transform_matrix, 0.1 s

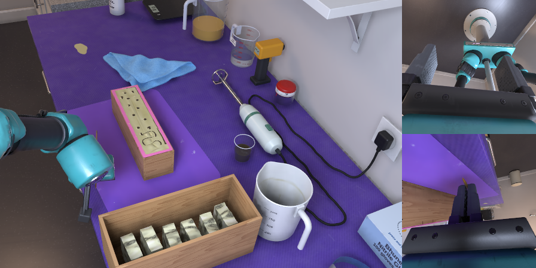R 649 -29 50, 29 50 -81, -87 49 -1, 2. L 488 212 506, 0 0 -100, -13 -99 0, 94. Camera 378 -672 827, 50 53 -69, 77 -63 7
right matrix: -0.393 -0.872 0.293 0.649 -0.711 0.490 0.504 -0.029 -0.583 -0.011 -0.812 0.050; gripper: 0.002
left matrix: 0.992 -0.127 0.000 0.488 -0.127 -0.992 -0.001 0.212 0.001 0.001 -1.000 0.506; gripper: 0.094

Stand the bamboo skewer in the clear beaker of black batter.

right matrix: -0.393 -0.872 0.291 0.645 -0.711 0.489 0.505 -0.034 -0.582 -0.008 -0.813 0.072; gripper: 0.000
left matrix: 0.992 -0.127 0.001 0.488 -0.127 -0.992 -0.001 0.212 0.001 0.001 -1.000 0.506
